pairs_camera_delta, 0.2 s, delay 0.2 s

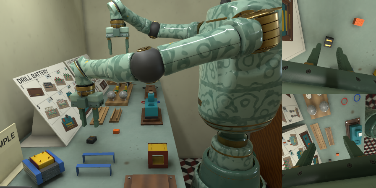R -113 -215 1038, 4 96 29, 100 -2 -5, 73. L -193 112 773, 5 96 29, 97 2 -24, 40. Base. Camera 1198, -3 -96 -29

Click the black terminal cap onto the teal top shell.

R: position x=+0 y=+0 z=+0 | L: position x=+1 y=+23 z=+6 rotation rx=+0.1 ry=+1.3 rz=+0.9 | base forward=+0 left=+0 turn_left=+0.0
